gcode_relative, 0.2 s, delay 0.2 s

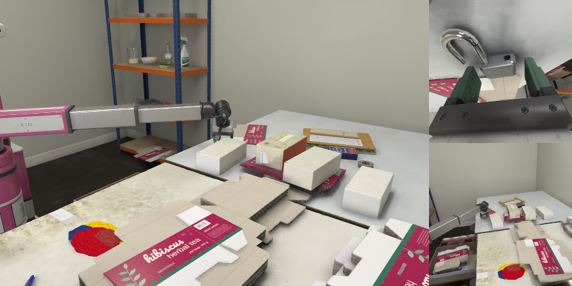R 676 795 27, -17 29 -94, -85 -52 -1, 71. Camera 1578 -505 581, -56 76 -34, 80 60 1

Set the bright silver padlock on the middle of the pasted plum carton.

G91 G1 X-0.2 Y0.4 Z-0.5
